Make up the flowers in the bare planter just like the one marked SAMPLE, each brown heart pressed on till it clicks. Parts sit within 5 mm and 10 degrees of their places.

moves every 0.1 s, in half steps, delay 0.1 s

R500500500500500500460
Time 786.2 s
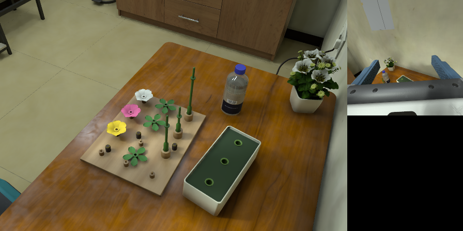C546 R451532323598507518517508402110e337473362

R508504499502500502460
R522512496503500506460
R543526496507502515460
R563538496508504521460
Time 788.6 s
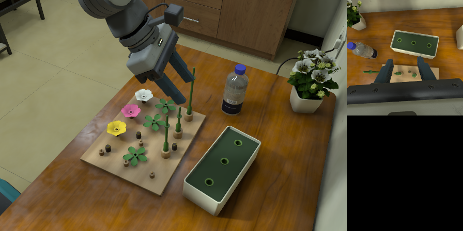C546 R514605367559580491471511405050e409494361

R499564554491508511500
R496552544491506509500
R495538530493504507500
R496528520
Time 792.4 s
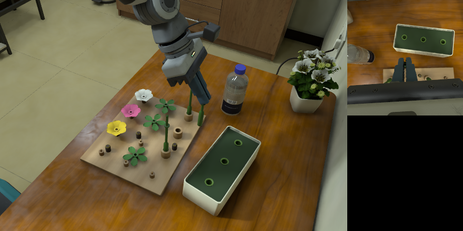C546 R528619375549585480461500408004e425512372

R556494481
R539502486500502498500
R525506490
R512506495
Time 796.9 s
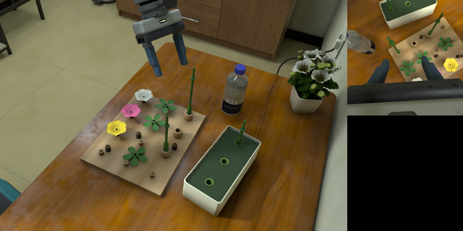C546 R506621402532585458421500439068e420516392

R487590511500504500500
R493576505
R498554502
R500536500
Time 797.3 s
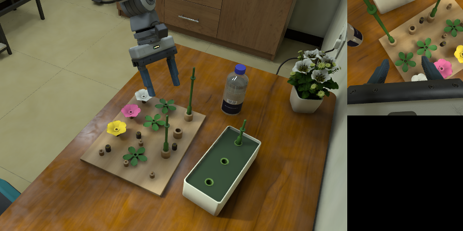C546 R503640405531585457419500442068e425527397

R500518500
hold
hold
hold
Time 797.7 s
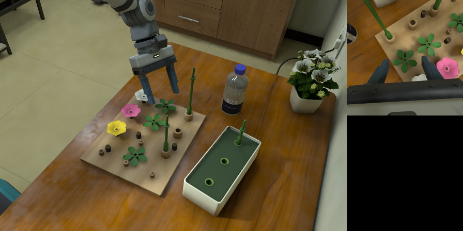C546 R503645405531585457419500442068e426530398

R500510500500500500496
R502520500
R502528500
R502530500
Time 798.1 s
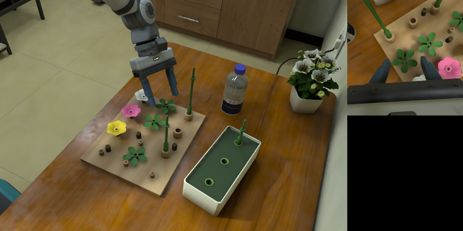C546 R503648405531585457419500442064e427532399

R502526502
R500520502
hold
R500502500
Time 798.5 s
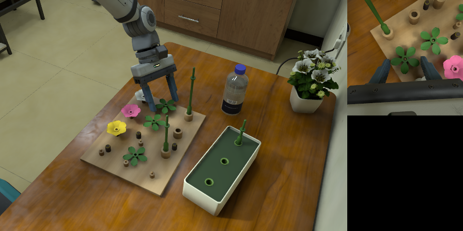C546 R503653405531585457419500442064e428536399

hold
hold
R500500500500500500497
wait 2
R500498500500500500497
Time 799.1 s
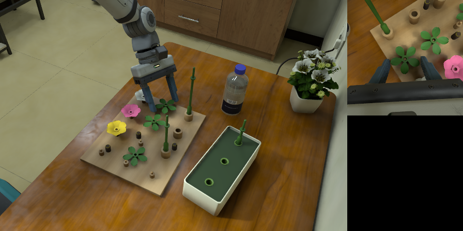C546 R504653405531585457419500442061e429536400

hold
R500500500500500500497
hold
hold
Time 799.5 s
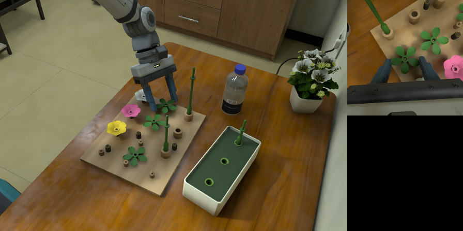C546 R504653405531585457419500442059e428536400

R500490500
R500474500
R500452500
R500432500
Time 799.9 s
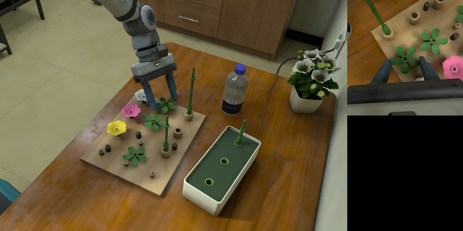C546 R504651405531585457419500442059e428535399

R498420498
R498412498
R500410500
R500410500
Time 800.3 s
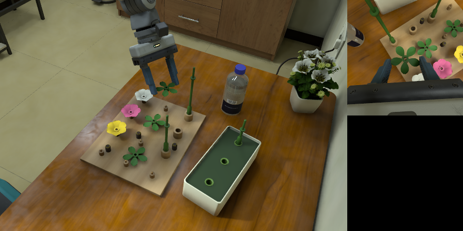C546 R504638405531585457419501442059e423524397

R509410493500498502500
R522408480500492502500
R540418463500486500500
R557434449500480500500
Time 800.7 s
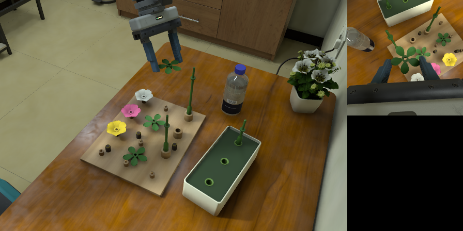C546 R506616403532585458420500440059e419514392

R570452440500476500500
R576466435500474500500
R579482431500472500500
R581496429500472498500
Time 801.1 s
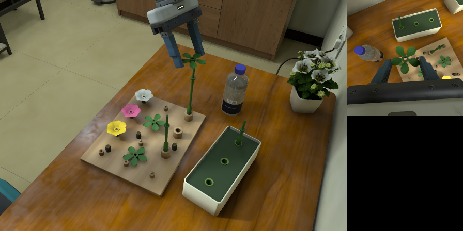C546 R519605391538585464431500427059e420510383

R581510431500472498500
R576522433500472498500
R570536438500474500500
R561552445500478500500
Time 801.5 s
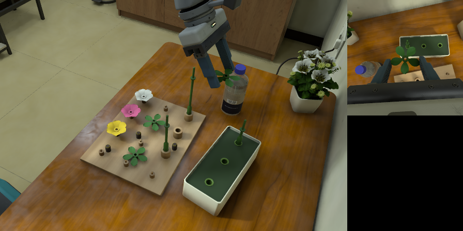C546 R536606377545585472448500415059e428516373

R546562460500484498500
R528560476500490498500
R513550489
R504538496500498500500
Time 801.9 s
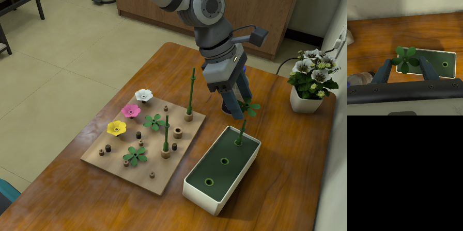C546 R546618367548585478458500409059e435526368

R500522500
hold
R500500502
hold
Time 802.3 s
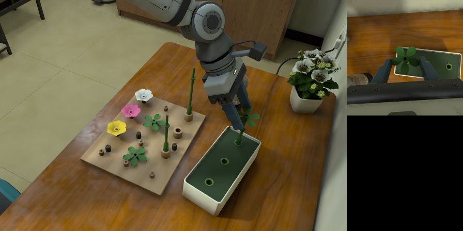C546 R547623367548585478459500409059e437529368

hold
R500500500
R502502500
R502506500
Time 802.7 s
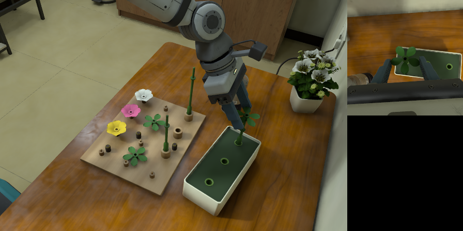C546 R547623367548585478459500409059e437530368

R500510500
R500516500
R500522502
R500524502
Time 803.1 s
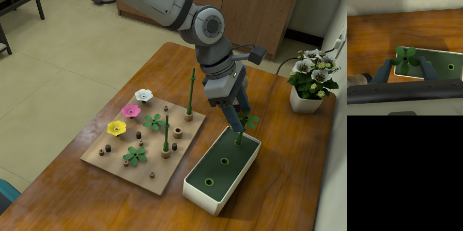C546 R547626367548585478459500409059e438531368

R500524500
R500524500
R500522500
R498514500
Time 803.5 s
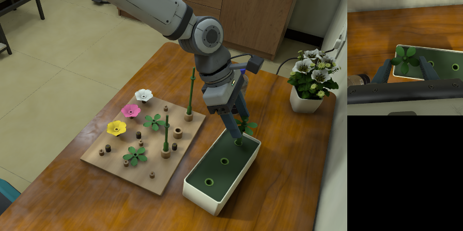C546 R547631367548585478459500409059e439534368

hold
hold
hold
R502498500500500500507
hold
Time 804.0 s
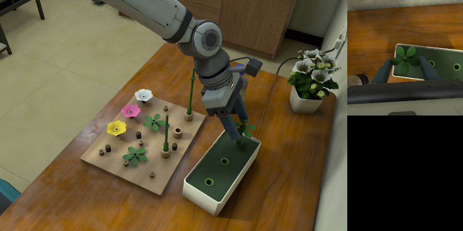C546 R547633367548585478459500409059e439535368

R500498500
R498494500
R498484500
R498472500
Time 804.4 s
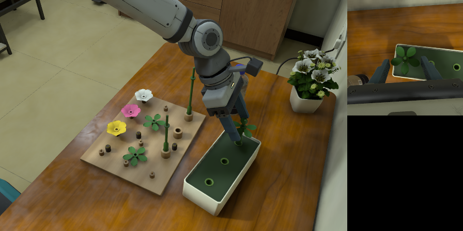C546 R547632367548585478459500409066e439535368

R492466501500496500500
R480464504498490500500
R455462508496480500500
R435460512496470500500
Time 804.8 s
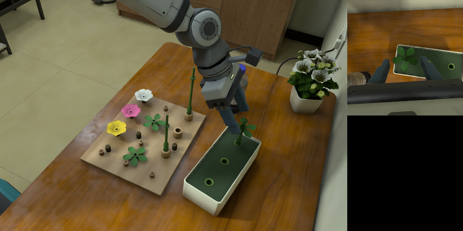C546 R546627367549585479461500408066e436529368

R422462513496466502500
R419468513496464502500
R416476514496464500500
R414478516496464498500
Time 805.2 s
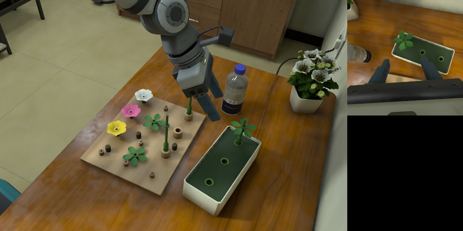C546 R530618370553584489485496401066e426511366

R414484516496462498500
R414490516498462498500
R410496516498464498500
R408502518498464498500
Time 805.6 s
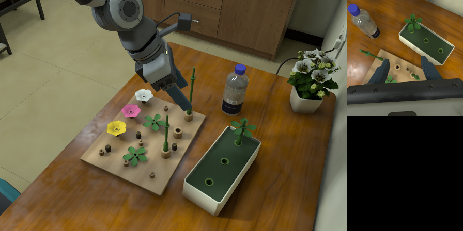C546 R512614374556583502512494401066e415499364

R404514519500462498500
R402528519502464498500
R404546517502466500500
R410562516502468504500
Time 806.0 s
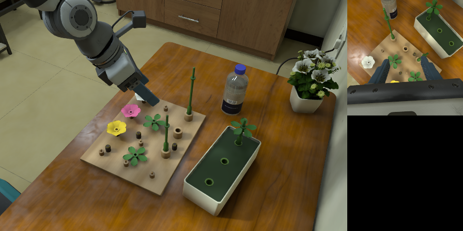C546 R495615377555582514535493407066e407492361

R428580514503474508500
R447590511503482512500
R467584507501490512500
R482570502501494510500
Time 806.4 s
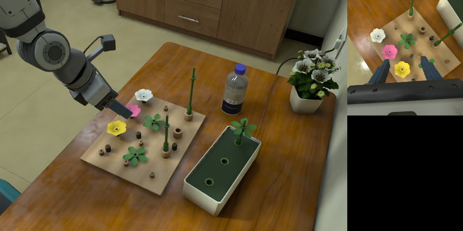C546 R477632380547584527555496416066e413497361

R490552499501498508500
R496536500499500506500
R498518500
hold
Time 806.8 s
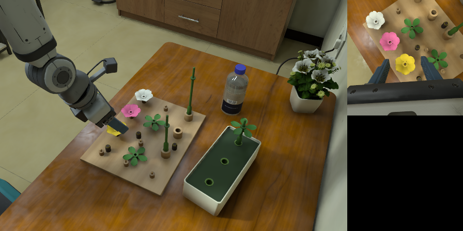C546 R474644381541586529557500418066e421504362

hold
hold
R500514500500500500487
R500530500
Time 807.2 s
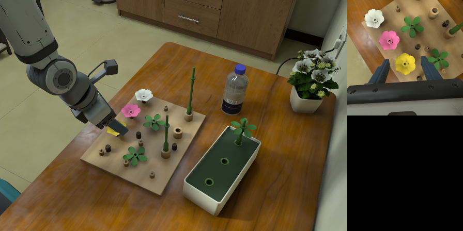C546 R474644381541587528557500418066e421505362

R498534500
R498526500
R498514500
hold
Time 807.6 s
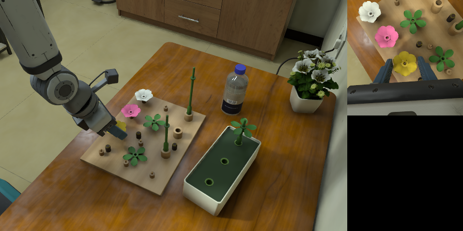C546 R474651381541587528557500418053e425509362

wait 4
R500500500500500500497
hold
hold
hold
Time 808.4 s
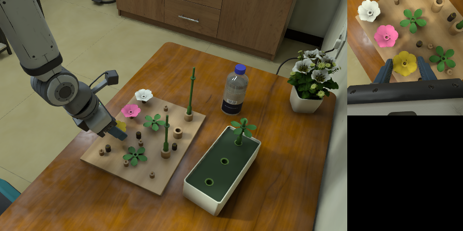C546 R474651381541587528557500418052e425510362

R500500500500500500497
hold
R500500500500500500497
hold
R500492500
R500476500
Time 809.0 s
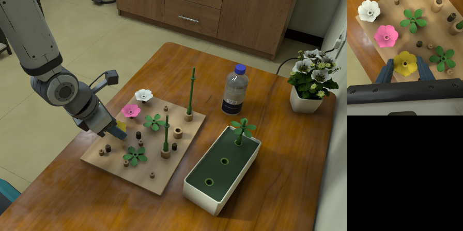C546 R474651381541587528557500418047e425510362

R504452500500500496500
R510428499501502492500
R520412496499506488500
R535406493497510488500
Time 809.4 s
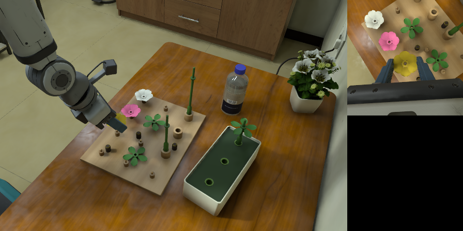C546 R475642381544585528556499417047e420503361

R551410493497516490500
R567418488497522494500
R580432485498528496500
R588446482498532498500
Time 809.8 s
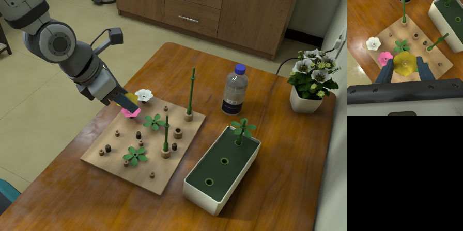C546 R485623379553582521546493412047e409493361

R592460482498534502500
R594470481498534504500
R592478480500536504500
R588484480502536504500
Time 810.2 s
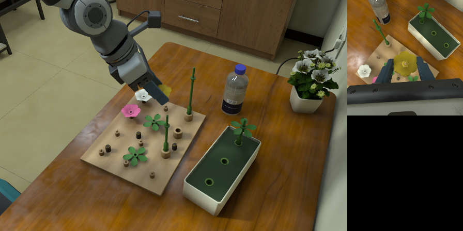C546 R501615376556583509527492404047e411495363

R586492482502536504500
R586498484502534502500
R584504484504534502500
R582508483504536502500
